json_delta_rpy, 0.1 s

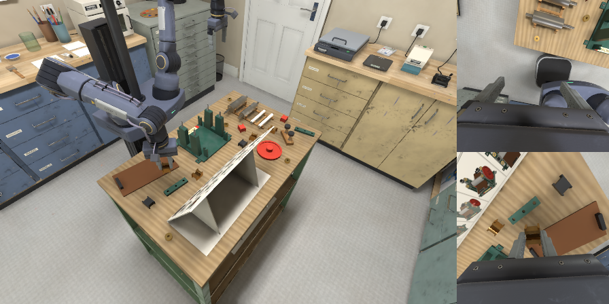R 498 -339 111, 0 1 -100, -75 -67 0, 29. L 322 309 309, 0 0 -100, 0 -100 0, 110. Base. Camera 951 -684 777, -32 59 -74, 86 51 4

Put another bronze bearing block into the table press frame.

{"right": {"grip": 0.17}, "base": {"forward": -2.3, "left": 9.7, "turn_left": -2.4}}
